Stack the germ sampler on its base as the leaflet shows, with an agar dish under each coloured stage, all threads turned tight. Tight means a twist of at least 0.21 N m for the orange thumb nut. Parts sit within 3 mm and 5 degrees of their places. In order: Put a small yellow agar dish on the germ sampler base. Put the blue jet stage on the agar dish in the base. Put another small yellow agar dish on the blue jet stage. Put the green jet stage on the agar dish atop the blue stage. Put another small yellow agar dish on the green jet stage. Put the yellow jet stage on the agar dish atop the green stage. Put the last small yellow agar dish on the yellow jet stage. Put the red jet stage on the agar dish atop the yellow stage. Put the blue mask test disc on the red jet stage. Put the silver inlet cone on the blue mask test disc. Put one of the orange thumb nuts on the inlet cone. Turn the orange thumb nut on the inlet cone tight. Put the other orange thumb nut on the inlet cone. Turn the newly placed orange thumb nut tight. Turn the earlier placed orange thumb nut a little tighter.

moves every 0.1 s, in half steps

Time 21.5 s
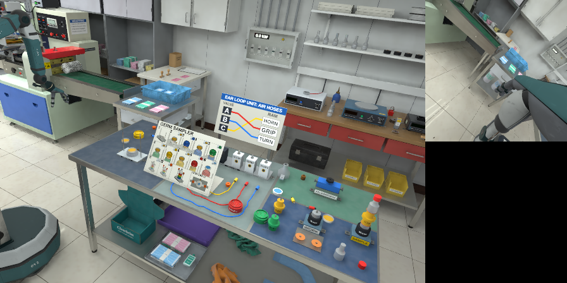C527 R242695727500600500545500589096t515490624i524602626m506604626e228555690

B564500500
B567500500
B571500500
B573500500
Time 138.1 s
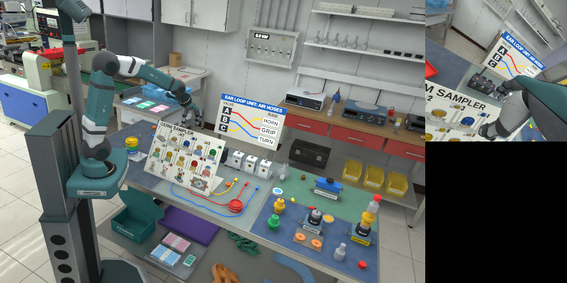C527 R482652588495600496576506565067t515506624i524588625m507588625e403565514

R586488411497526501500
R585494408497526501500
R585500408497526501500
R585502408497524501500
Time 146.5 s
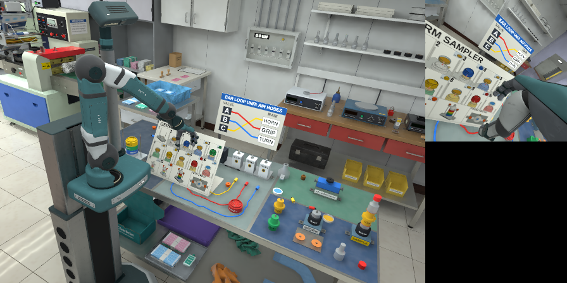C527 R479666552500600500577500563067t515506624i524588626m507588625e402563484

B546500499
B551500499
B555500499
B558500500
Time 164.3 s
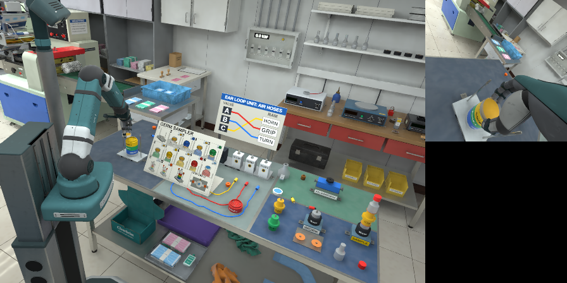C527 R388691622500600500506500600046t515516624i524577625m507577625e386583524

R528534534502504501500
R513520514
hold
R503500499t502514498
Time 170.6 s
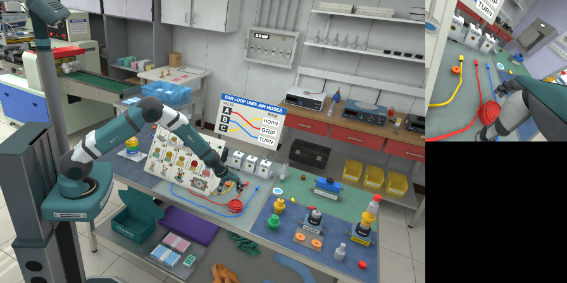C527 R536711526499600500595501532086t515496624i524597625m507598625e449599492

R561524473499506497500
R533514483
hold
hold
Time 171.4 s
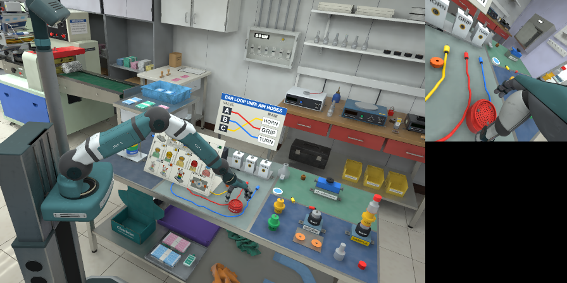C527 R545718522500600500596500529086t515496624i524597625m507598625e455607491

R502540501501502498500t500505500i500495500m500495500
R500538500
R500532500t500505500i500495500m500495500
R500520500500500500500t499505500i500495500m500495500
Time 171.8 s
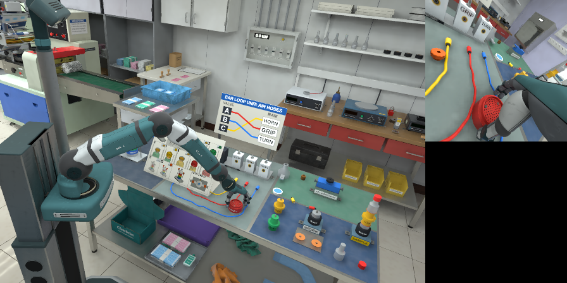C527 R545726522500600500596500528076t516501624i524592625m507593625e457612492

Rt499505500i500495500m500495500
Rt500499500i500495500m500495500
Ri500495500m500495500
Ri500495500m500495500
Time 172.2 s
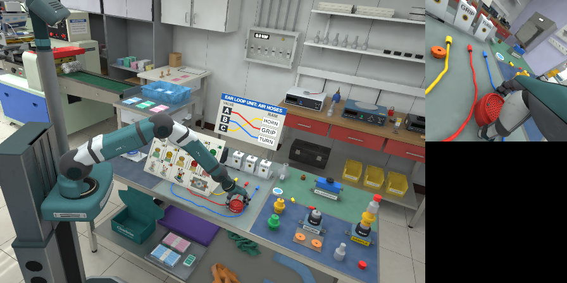C527 R545727522500600500596500528069t515502625i524586625m507587625e457613492

Rt500499500i500495500m500495500
R500500500i500495500m500495500
Ri500501500m500499500
Rt500509501i500498500m500498500
Rt501517500i499494499m500495499
Rt501522499i499490499m500491498
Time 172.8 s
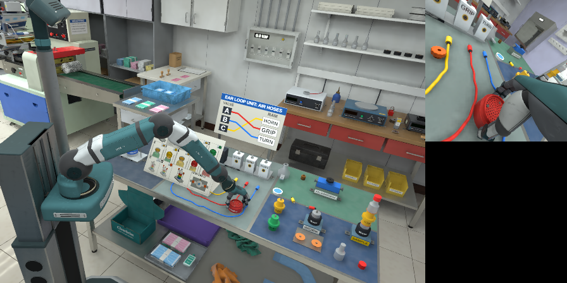C527 R545727522500600500596500528064t515503625i524582625m507583625e457613492

hold
Rt500521499i499489499m500489498
hold
R498496499
R487482498
R471464496
R445452497500498500500
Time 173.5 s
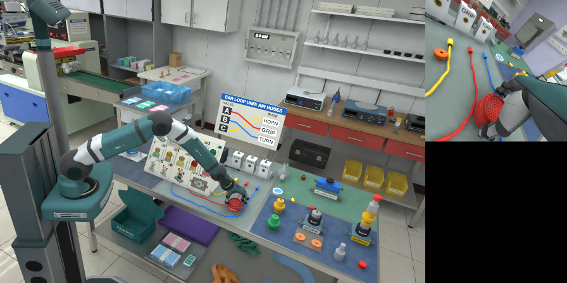C527 R542723522500600500596499528063t515504624i524581625m507582625e455609492

R422450494
R411450493499496502500
R410452492499496502500
R410454492499496502500
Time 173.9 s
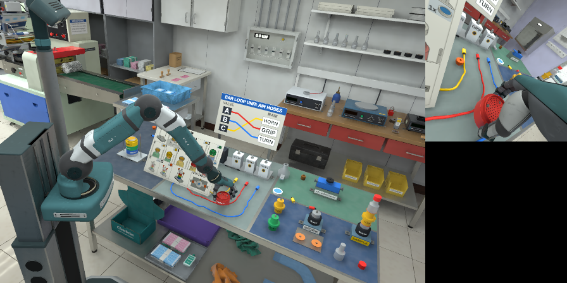C527 R525713520501600500595499531063t515504624i524581625m507582625e445593490

R410454492499496502500
R410452492499494502500
R410452492499494502500
R411454495499494502500
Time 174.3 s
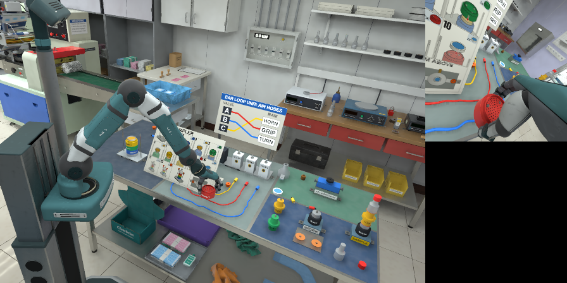C527 R507704518501600500594499534063t515504624i524581625m507582625e431580487

R415456495
R430464496499496502500
R448472496499496502500
R471486499
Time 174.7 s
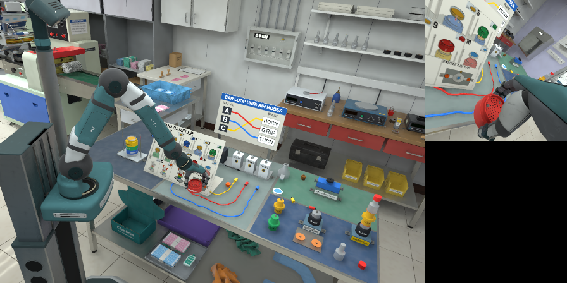C527 R492696517501600500593499537063t515504624i524581625m507582625e418572484

hold
hold
hold
R500498500
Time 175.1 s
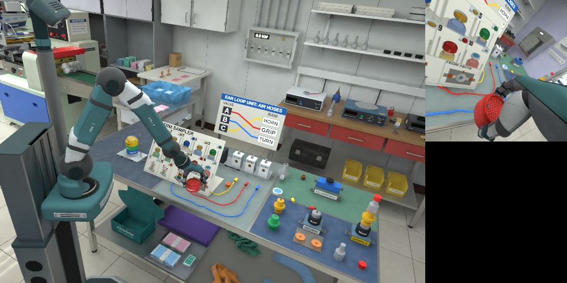C527 R491696517500600500593500537063t515504624i524581625m507582625e417572483

B500500489
B500500472
R501500498 B500500454
R502500496t502520499m499489498 B500500447
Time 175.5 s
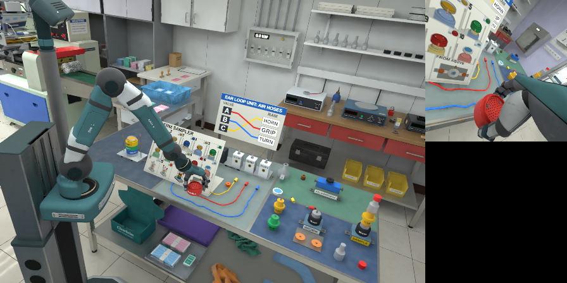C527 R494695508500600500595500531063t515504624i524581625m507582625e418572480

B500500450
B500500465
R499498502 B501500484
R498498504 B506500498
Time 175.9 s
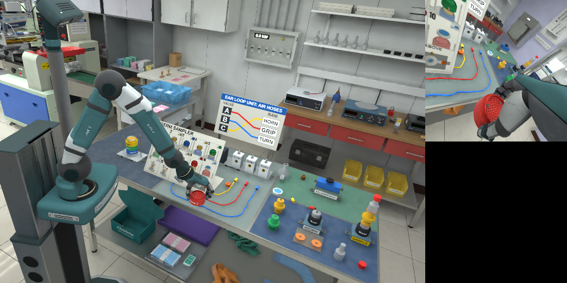C527 R498696495500600500598500521063t516504624i524581625m506582625e419572475

B515500502
B526500501
B537500500
Rt500521499m500490498 B547500500
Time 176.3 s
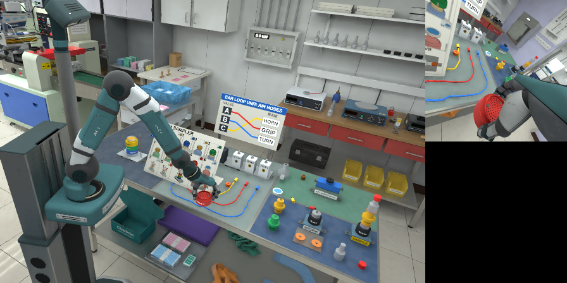C527 R507695494500600500598500521063t516504624i524581625m506582625e429572474

B554500500
B561500500
B566500500
B570500500
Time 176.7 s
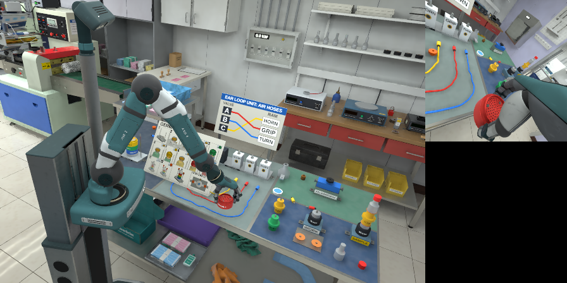C527 R531695492500600500598500521063t516504624i524581625m506582625e453572471

B571500500
B571500500
B569500500
B566500500
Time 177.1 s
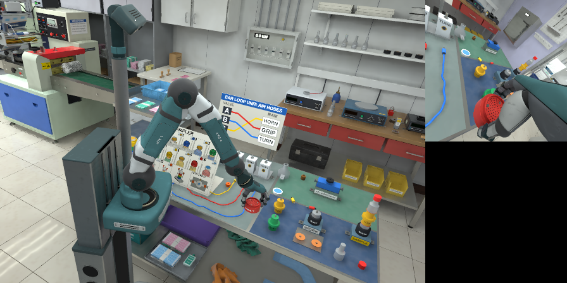C527 R561695489500600500598500521063t516504624i524581625m506582625e482572468

Rt499521499 B561500500
R498498499 B555500500
B546500500
B537500500
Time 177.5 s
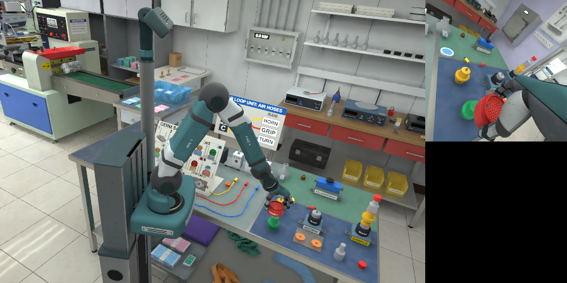C527 R584696486500600500598500521063t514504624i524581625m506582625e505572466

B527500500
B516500500
B506500502
B501500509
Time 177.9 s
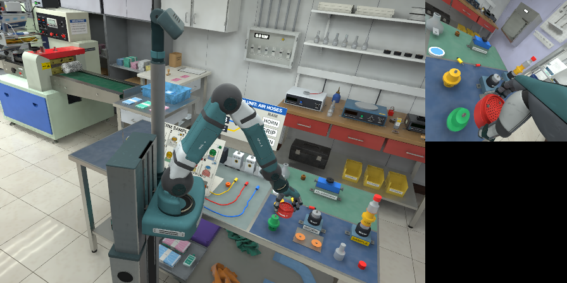C527 R592696485500600500598500521063t514504624i524581625m506582625e513572465

B499500520
B500500534
R501500503 B500500546
B500500557
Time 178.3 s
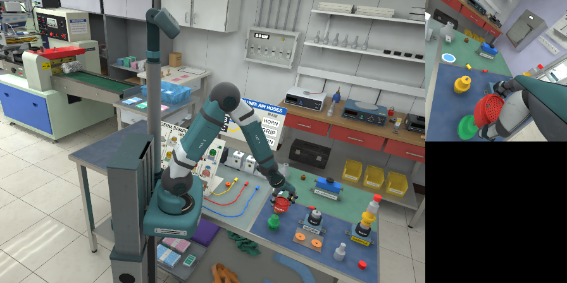C527 R589696497500600500596500529063t514504624i524581625m506582625e512572469

B500500565
B500500572
B500500578
B500500581
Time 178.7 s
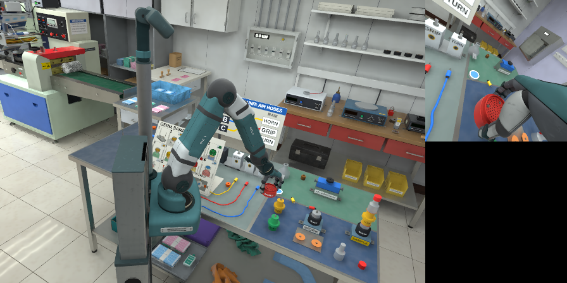C527 R578696521500600500588500548063t514504624i524581625m506582625e509572479

R497498501 B500500581
B500500578
B500500574
B500500568
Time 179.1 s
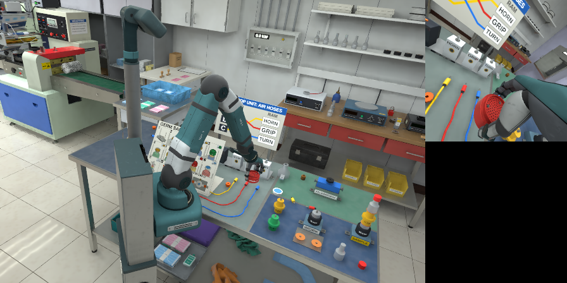C527 R561695546500600500575500567063t514504624i524581625m506582625e503572489

B500500559
Rt502521499 B500500549
R501500498 B500500538
B500500525
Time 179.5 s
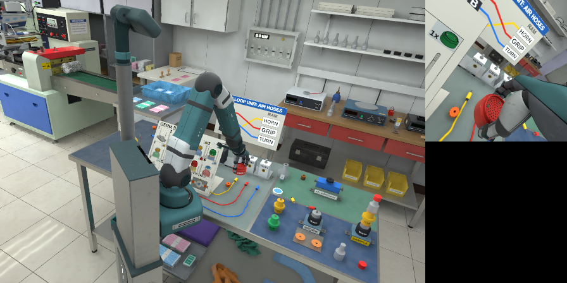C527 R547695559500600500564500577063t515504624i524581625m506582625e498572495

B500500512
R503498499
hold
hold
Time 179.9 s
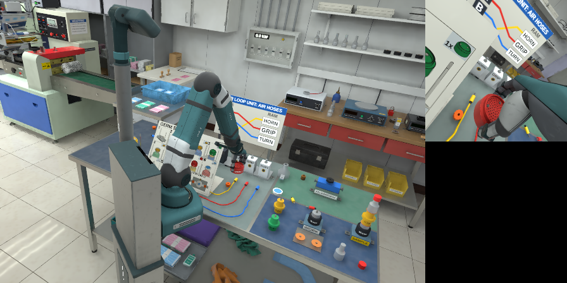C527 R545695561500600500562500578063t515504624i524581625m506582625e498572496

hold
R500470500
R501436498
R499406497
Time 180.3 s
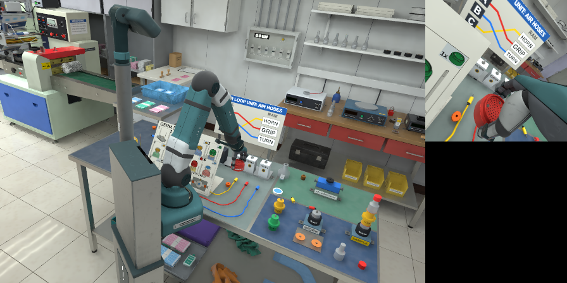C527 R545690561500600500562500578063t515504624i524581625m506582625e495569492

R498394499
R499388502t500521499
R496388503
R479392510500494500500
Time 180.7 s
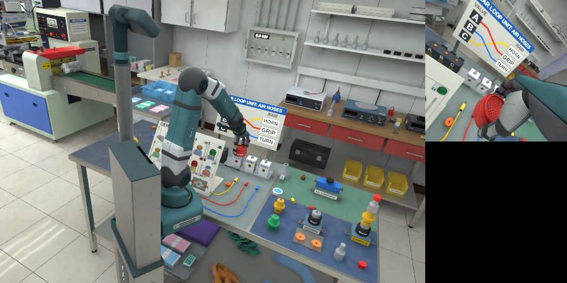C527 R545667561500600500562500578063t515504624i524581625m506582625e484565479

R459402519500488500500
R434428532500482500500
R412454541499478502500
R400478543499474502500
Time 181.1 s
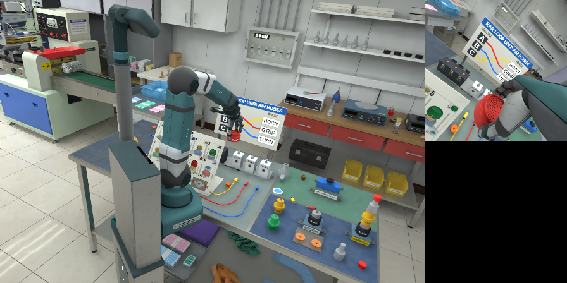C527 R533651567500600500553500585063t515504624i524581625m506582625e478564471

R392492541500472500500
R385500536500470500500
R384502531499472502500
R380502524501472503500
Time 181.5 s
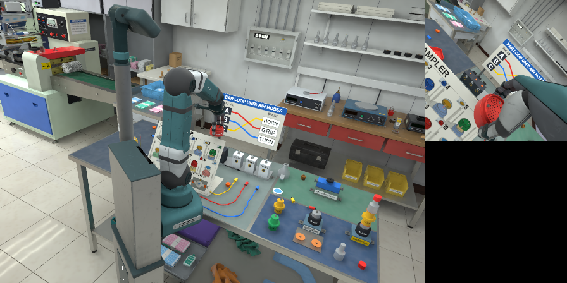C527 R511650573501600500535500594063t515504624i524581625m506582625e476563469

R378502519502470501500
R377500512502470501500
R377500507499470502500
R378506505499470502500
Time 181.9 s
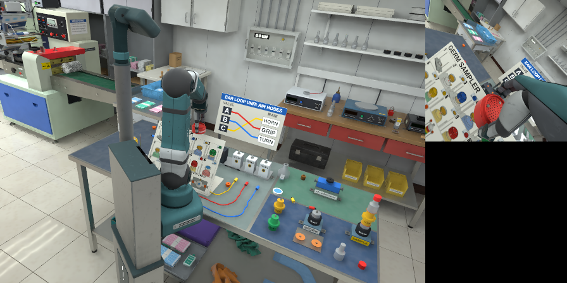C527 R488650576501600500514500599063t515504624i524581625m506582625e475563466

R377510507499470502500
R379516517501472503500
R384522531501472503500
R390528545499474502500
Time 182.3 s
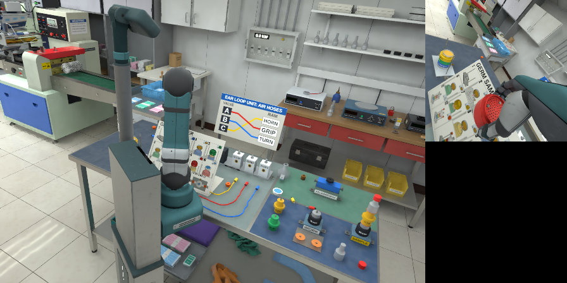C527 R466653579501600500494500600063t515504624i524581625m506582625e475563470

R394532554499478502500
R397534557501480503500
R400536559502482501500
R402536560502482501500
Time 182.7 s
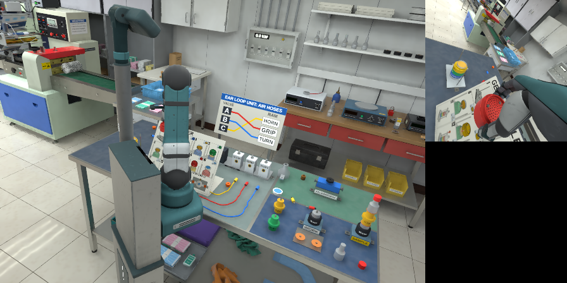C527 R446659591501600499479501598063t515504624i524581625m506582625e471566487

R404538561502484501500
R404536561502486501500
R405536559502486501500
R405536559502488501500
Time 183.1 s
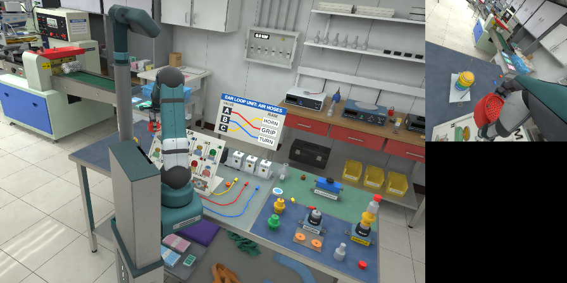C527 R427666603501600499469501595063t515504624i524581625m506582625e463572503

R407538560502488501500
R406538562502488501500
R406538562502490501500
R407536560502490501500
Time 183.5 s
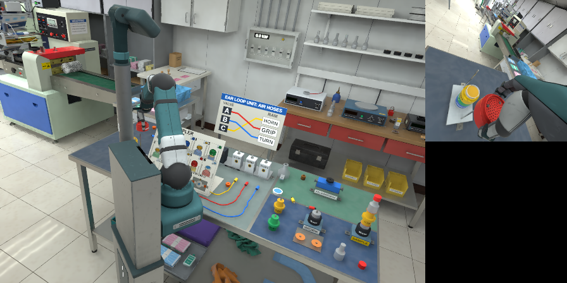C527 R408674616501600499461501592063t515504624i524581625m506582625e454583517

R410538558502492501500
R423552550502492501500
R440564539
R467568521
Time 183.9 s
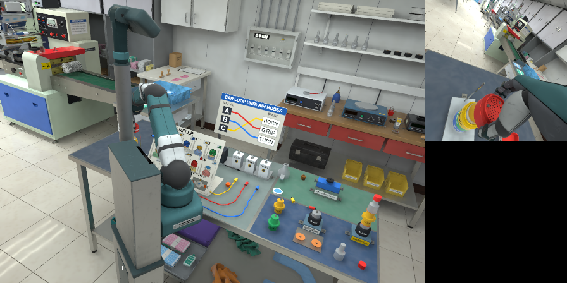C527 R392684626501600499456501590063t515504624i524581625m506582625e445598529

R487560507
R498538499502500501500
R500516500
hold
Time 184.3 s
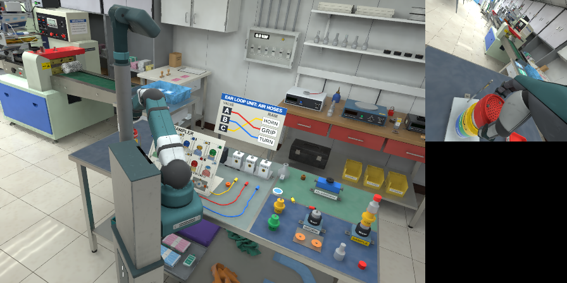C527 R391692627500600499455501590063t515504624i524581625m506582625e443603531

R501500498502500501500
hold
hold
R500508496
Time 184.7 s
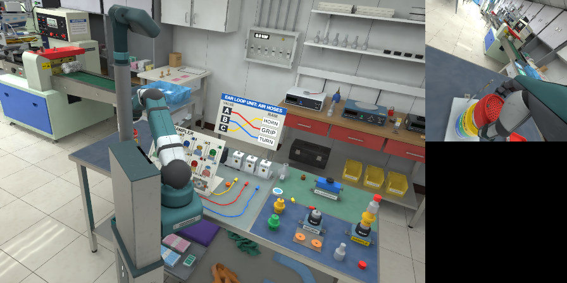C527 R391692627500600500455500590063t515504624i524581625m506582625e443602531

R501518494
R501524494
R501522498
R500520500
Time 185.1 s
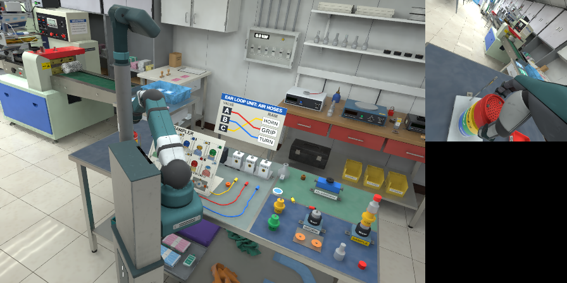C527 R391696626500600500455500589063t515504624i524581625m506582625e442604532

R499518502
R500510500
hold
hold
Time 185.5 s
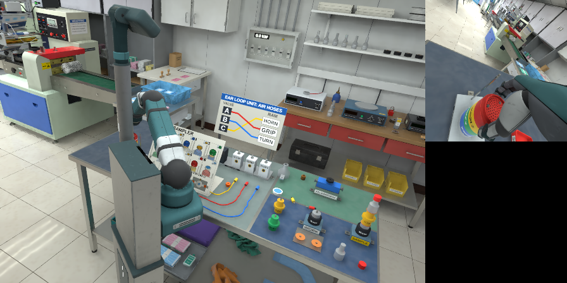C527 R391699626500600500455500589063t515504624i524581625m506582625e442605532

R500500500
Rt500515500i500492500m500492499
Rt500505500i500497500m500497500
R500498500t500499500i500501500m500501500
Rt500497500i500503500m500503500
Rt500496500i500505500m500505500
Rt500490500i500516500m500515500
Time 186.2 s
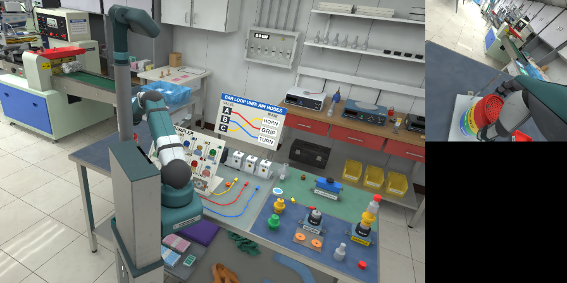C527 R391699627500600500455500589070t515500624i524584626m506585625e442605532

Rt500494500i500513500m500512500
Rt501500500
R501484498t500512500i500497500m500496500
R501456498t500512500i500491500m500495500
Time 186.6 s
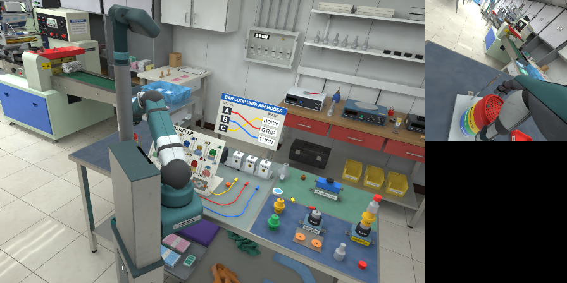C527 R391698627500600500455500589083t515498625i524596626m506596626e442604532

R500424500t500503500i500496500
R500402500t500497500i500497500m500495500
R500390500t500501500i500501500m500499500
R500388500t500510500i500497500m500497500
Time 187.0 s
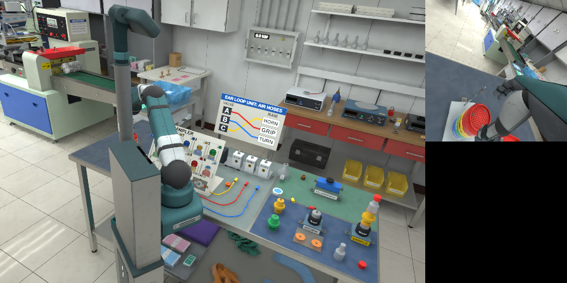C527 R391680627500600500455499589074t515502625i524590626m506590626e444597528

R505388498t500503500
R515392497498502499500t500502500i500498500m500497500
R538402495498504499500t500508500i499495500m500493499
R566422493500508500500t500502500i500499500m500499500
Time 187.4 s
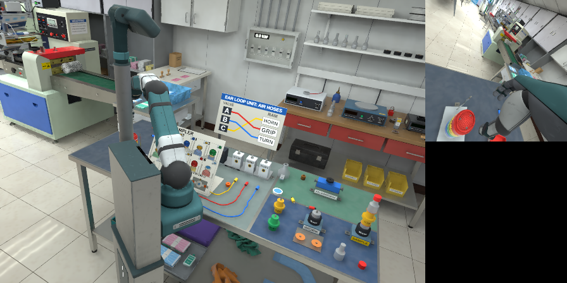C527 R394657626500600500457500590063t515509625i524587626m506586625e448590523

R589450489500512500500t500497500i500501500m500502500
R604474485498516499500
R610490486498516499500
R612498487500516500500
